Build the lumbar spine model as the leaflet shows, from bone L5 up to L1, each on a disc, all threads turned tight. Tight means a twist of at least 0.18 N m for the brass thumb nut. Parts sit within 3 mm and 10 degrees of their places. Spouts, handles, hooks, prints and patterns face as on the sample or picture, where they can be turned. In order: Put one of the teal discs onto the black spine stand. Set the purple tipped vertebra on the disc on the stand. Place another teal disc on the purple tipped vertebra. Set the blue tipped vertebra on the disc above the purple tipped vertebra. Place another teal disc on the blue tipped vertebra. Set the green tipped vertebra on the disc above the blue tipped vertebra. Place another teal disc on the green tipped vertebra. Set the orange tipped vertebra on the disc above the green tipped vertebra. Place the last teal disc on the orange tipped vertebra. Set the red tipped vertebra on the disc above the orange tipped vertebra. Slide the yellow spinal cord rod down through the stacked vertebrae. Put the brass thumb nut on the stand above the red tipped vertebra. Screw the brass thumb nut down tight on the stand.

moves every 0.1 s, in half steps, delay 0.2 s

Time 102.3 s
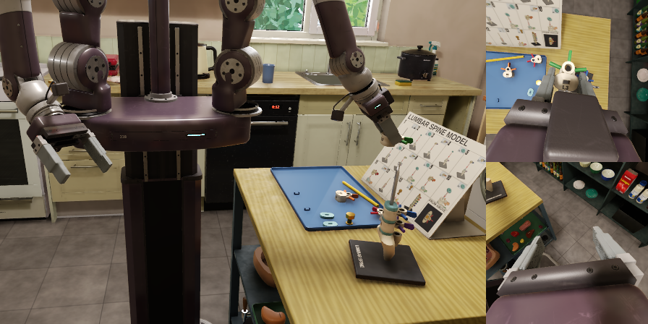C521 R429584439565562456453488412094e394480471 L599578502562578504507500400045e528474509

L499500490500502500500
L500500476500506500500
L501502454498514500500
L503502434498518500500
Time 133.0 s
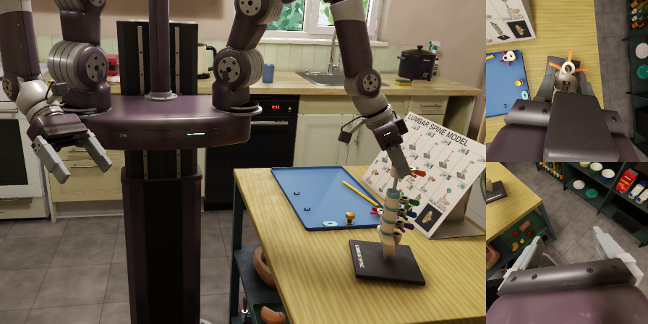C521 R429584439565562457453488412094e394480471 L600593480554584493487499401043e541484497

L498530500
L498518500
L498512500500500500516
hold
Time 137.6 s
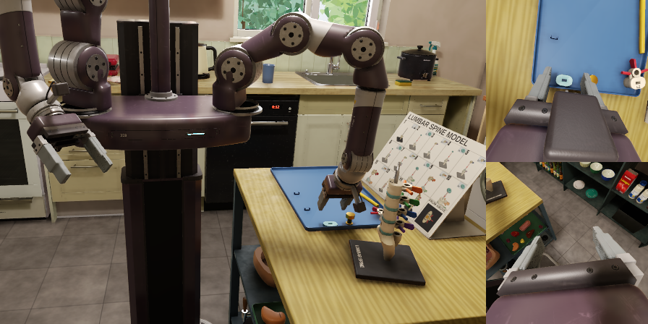C521 R429584439565562457453488412094e394480471 L573643529493585553599499515059e570525499

hold
L498500500
L498510500
L498522500
L498538500
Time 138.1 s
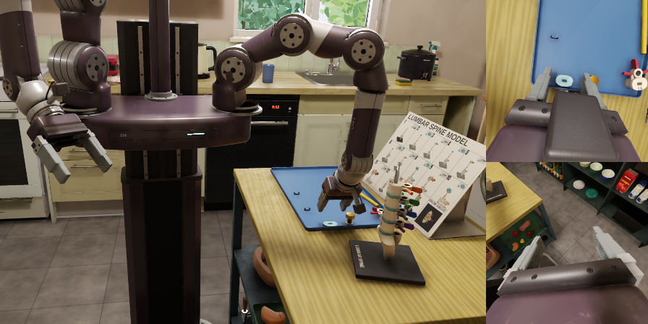C521 R429584439565562456453488412094e394480471 L573643529493585553599499515059e570526499

L500546500
L498540500
L498526500
L498512500
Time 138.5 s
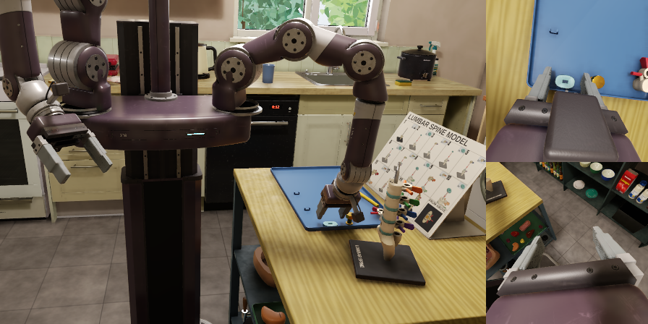C521 R429584439565562457453488412094e394480471 L573652529493584553599499515059e571535499

hold
hold
L498498500500500498460
L498498500500500500460
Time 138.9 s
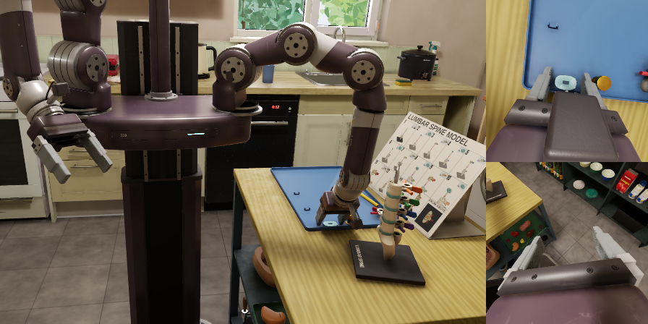C521 R429584439565562457453488412094e394480471 L573654529493585553599499515059e571537499

L500498500500500500460
L500498500500500500490
L498498500500500500490
L498498500500500500490
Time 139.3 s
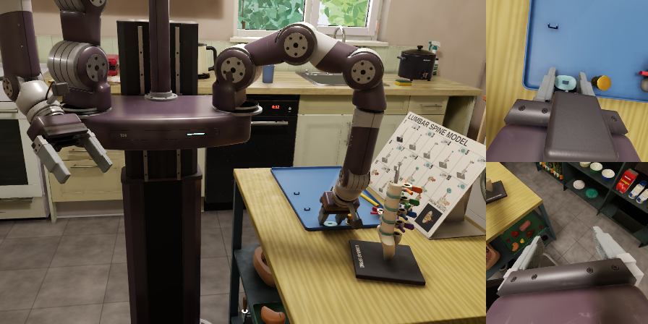C521 R429584439565562457453488412094e394480471 L573654528493585553599499515043e571537499

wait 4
L498486500
L498468500500502500500
L500448498500508500500
L504434496500514500500
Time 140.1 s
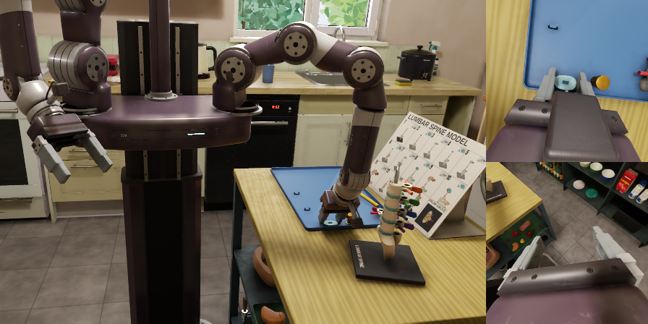C521 R429584439565562456453487412094e394480471 L573650528494585553599499514043e571534499

L509432493500526500500
L509438489502534500500
L511444487502540500500
L513446485500540500500
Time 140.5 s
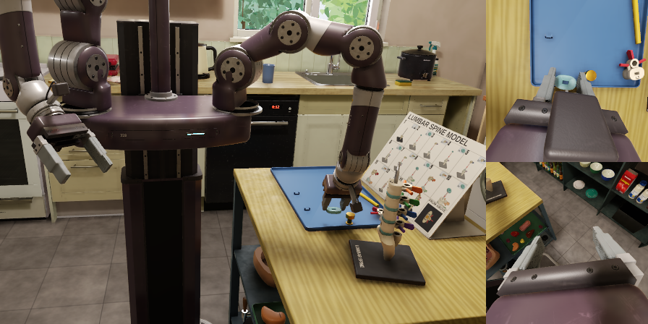C521 R429584439565562456453487412094e394480471 L574638527503585553600499497043e567521497

L513448485500540500500
L511450485500540500500
L511450485500540500500
L511452485500540500500
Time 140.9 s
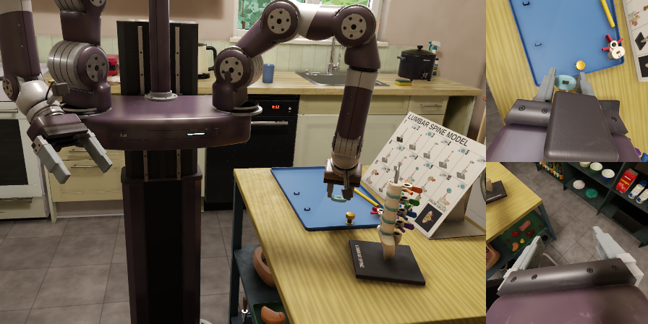C521 R429584439565562456453488412094e394480471 L577628523518584550595498468043e561510496

L513452483500540500500
L511454483500540500500
L511456483500538500500
L511456483500540500500
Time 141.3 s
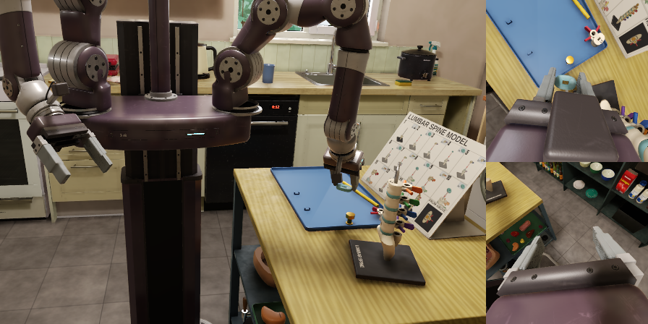C521 R429584439565562456453488412094e394480471 L580617519534584542580498439043e554500497

L511458483500540500500
L511458481500540500500
L511460481500538500500
L511462481500540500500
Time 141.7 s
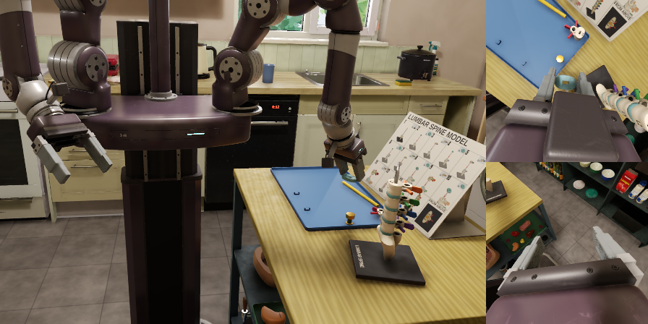C521 R429584439565562456453488412094e394480471 L582609516543584532562499421043e548492500

L509462481500540500500
L509464481500540500500
L509466481500540500500
L509466481500540500500
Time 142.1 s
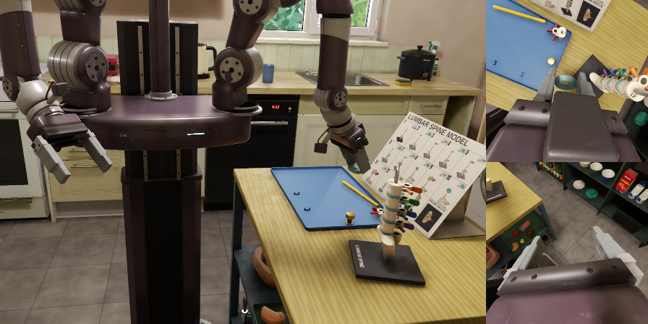C521 R429584439565562457453488412094e394480471 L585601512551584519537499407043e541485504

L507468480500540500500
L508470478500540500500
L508470478500540500500
L508470478498538498500
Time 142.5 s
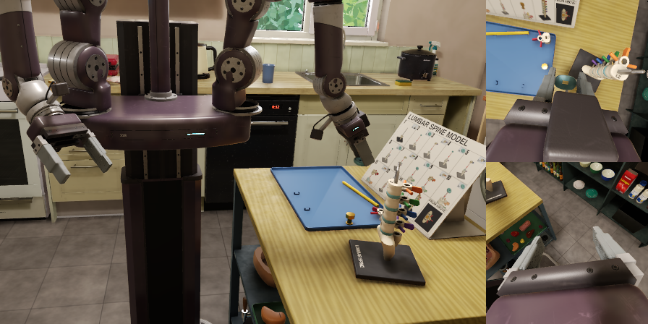C521 R429584439565562456453488412094e394480471 L587594507554584503504500400043e535480509

L512466477499532490500
L514460475497524480500
L516456469494518470500
L520456467493512463500
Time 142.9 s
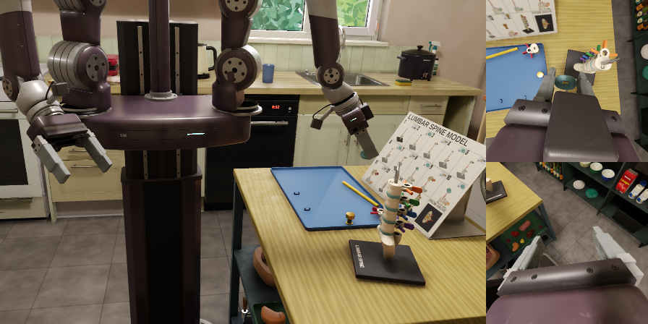C521 R429584439565562456453488412094e394480471 L589587503559580491485500401043e529477512

Re500500502 L520462469493508463500e503506492
L520466471492506467500
L516476475497498486500
L511486481501492508500
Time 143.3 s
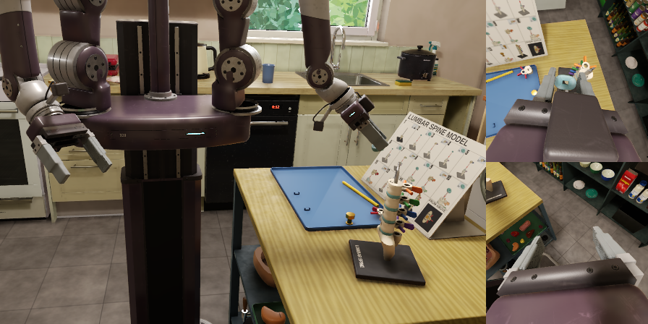C521 R429584439565562457453488412094e394480472 L593579496576562483478500402043e528478511

L505494484504486526500
L503498488506484534500
L501500484505484536500
L506504476504488532500
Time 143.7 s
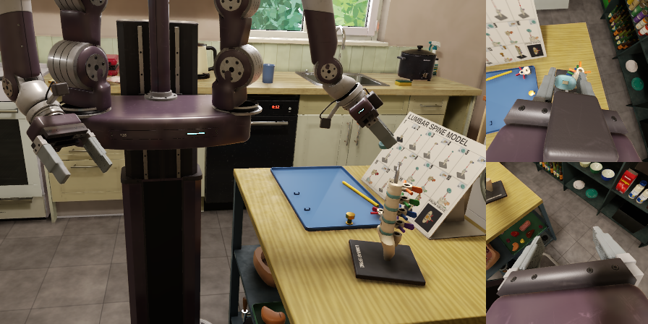C521 R429584439565562456453488412094e394480472 L595578493568572491487500401043e526474508

L515510457500496524500
L524514446499504512500
L524512450500508504500
L516506465500508500500
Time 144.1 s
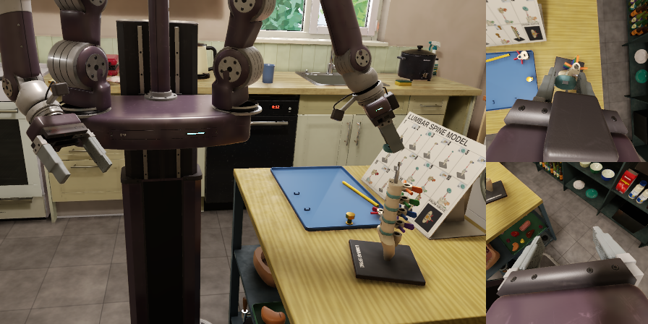C521 R429584439565562456453488412094e394480472 L598581483554584494490500401043e533473502

L507500482
hold
hold
hold
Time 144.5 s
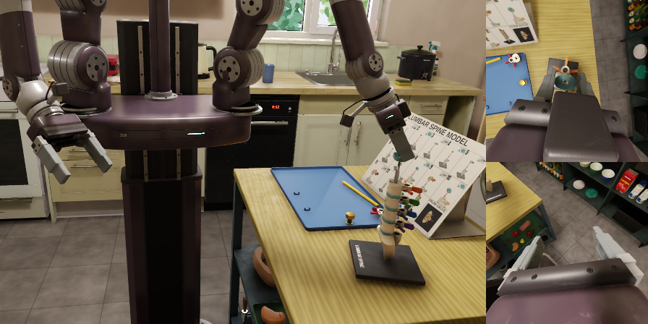C521 R429584439565562457453488412094e394480472 L600581480554584493487500401043e535474500

hold
L500502500
L500506500
L498508502
L498508502
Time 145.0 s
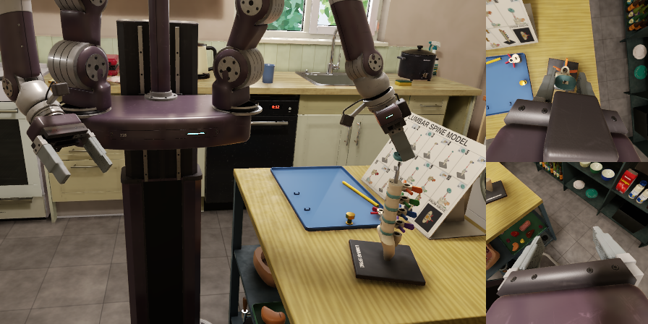C521 R429584439565562457453488412094e394480472 L600582480554584493487500401043e536475500

L498508502
L498510500
L498510500
L498510500
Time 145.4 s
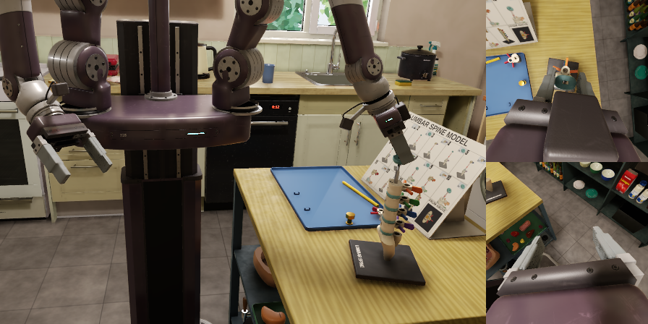C521 R429584439565562457453488412094e394480472 L600584480554584493487500401043e537476499

L498508502
L498508502
L498508502
L498510502
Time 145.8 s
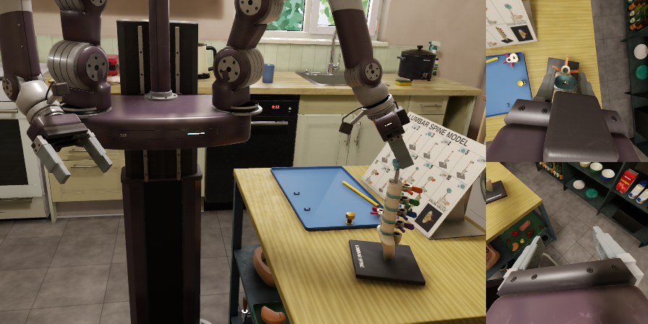C521 R429584439565562457453488412094e394480472 L600586480554584493487500401043e538478499

L498508502
L498508500
L498508500
L498510500
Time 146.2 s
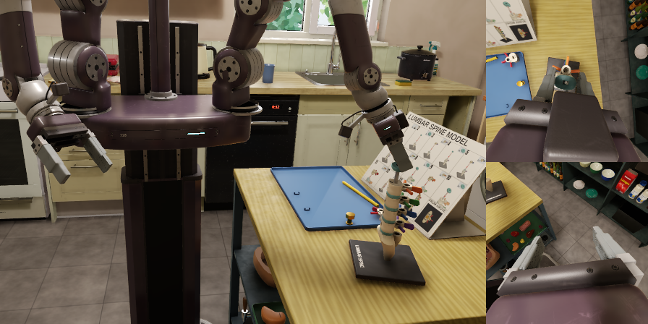C521 R429584439565562457453488412094e394480472 L600588480554584493487500401043e539479498

L498508502
L498508502
hold
hold
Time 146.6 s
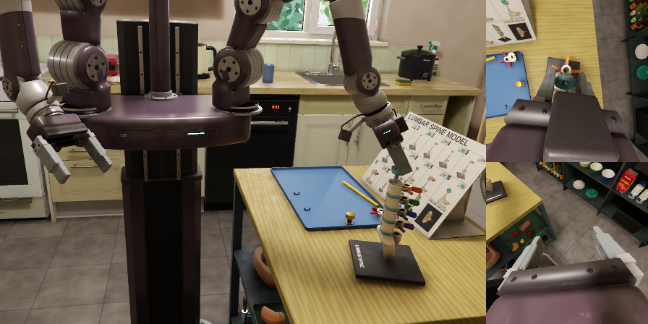C521 R429584439565562457453488412094e394480472 L600590480554584493487500401043e540481498

hold
L498506500
L498514500
L498520500
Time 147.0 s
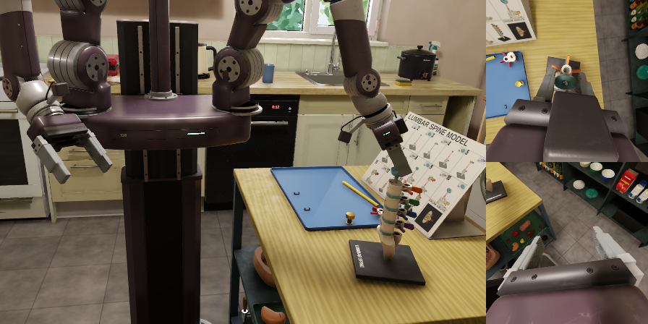C521 R429584439565562457453488412094e394480472 L600591480554584493487500401043e540482498

L498520502
L498516502
L498512502500500500516
hold
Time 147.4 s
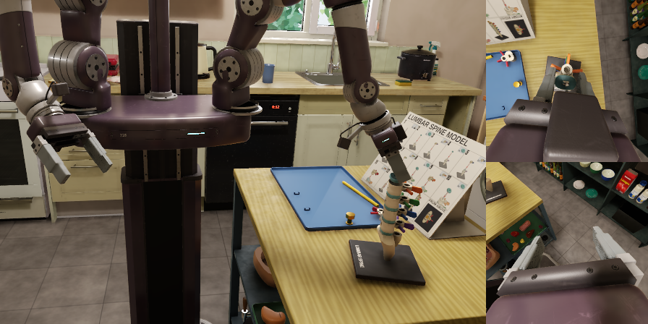C521 R429584439565562457453488412094e394480472 L600596480555584493487500401043e542485497

L498500500
L498498500
hold
hold
L488492503
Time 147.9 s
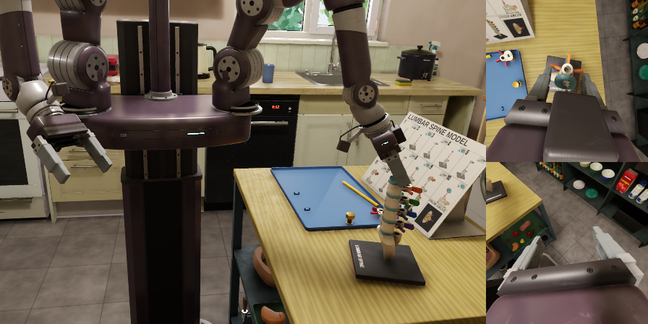C521 R429584439565562457453488412094e394480472 L600596480554584493487500401059e543485496

L474484504
L451474507
L435470512500498500500
L430482527500488500500
L435502544500478500500
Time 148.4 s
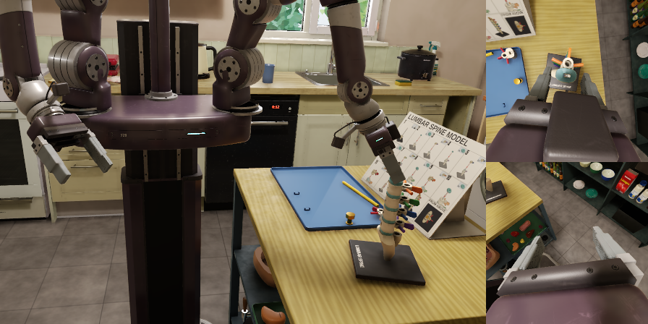C521 R429584439565562457453488412094e394480472 L593593481554584493487500401059e536480498

L446522554500468500500
L460536559500462500500
L472540558502460500500
L480538557502460500500
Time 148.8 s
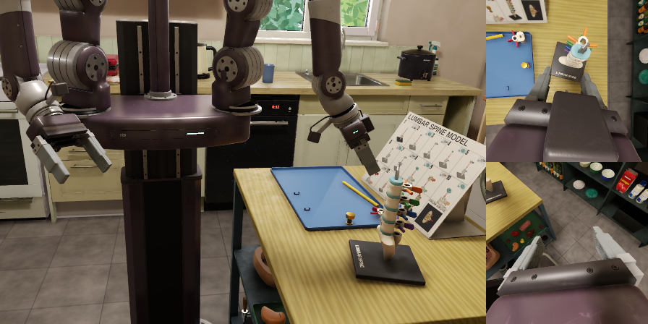C521 R429584439565562456453488412094e394480472 L581594490555583501504499400059e533481498

L486536553500460498500
L491534549500460498500
L497534548502462500500
L503532548502462500500
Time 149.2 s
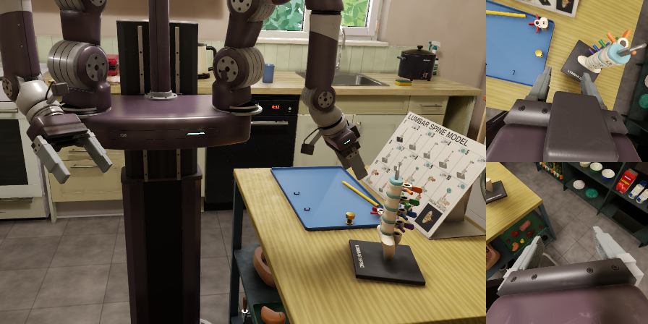C521 R429584439565562457453488412094e394480472 L577604502552583519536498407059e539487495

L509532547500460498500
L511532545500460498500
L517530543502460498500
L521530542502460498495
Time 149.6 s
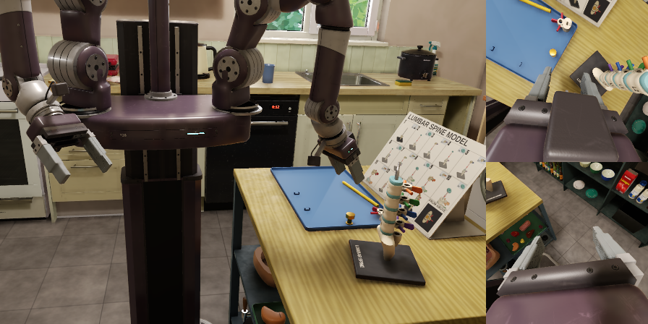C521 R429584439565562457453488412094e394480472 L579610511546583531558498418059e547494495

L527530540502462500500
L529530540502462500500
L535528541500462498500
L539528539500460498500
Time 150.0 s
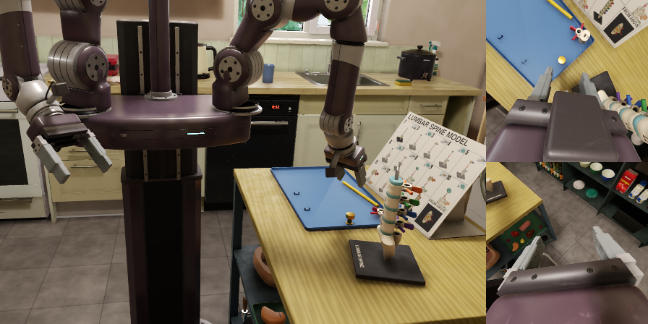C521 R429584439565562457453488412094e394480472 L585618521534582545581499441054e556502497

L544528537502460498500
L548528535502462498500
L550528534502462500500
L554526534502462500500
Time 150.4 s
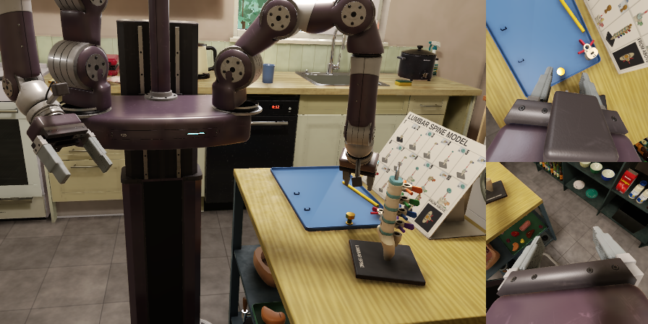C521 R429584439565562457454488412094e394480472 L592623528522582553593499463054e566510501

L556524532502462498500
L556524528502462498500
L554522526502462498500
L552520524502462498500
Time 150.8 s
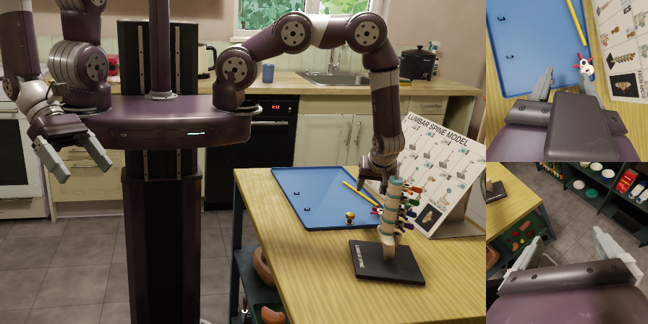C521 R429584439565562457454488412094e394480472 L604629535506581558600499491054e573521506

L547518519502462498500
L541516517502462498500
L529514512502466498500
L520514507502472498500
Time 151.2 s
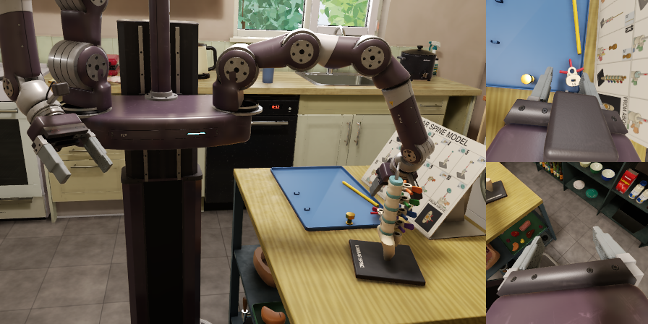C521 R429584439565562457453488412094e394480472 L614634539489581558598500519054e578535510

L508518505500482500500
L502520502
L498514500500498498500
hold
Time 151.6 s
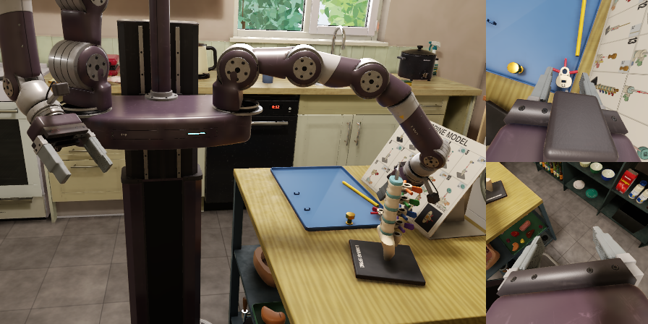C521 R429584439565562457453488412094e394480472 L618638541479580555593500536054e578546512

hold
hold
hold
L498510502
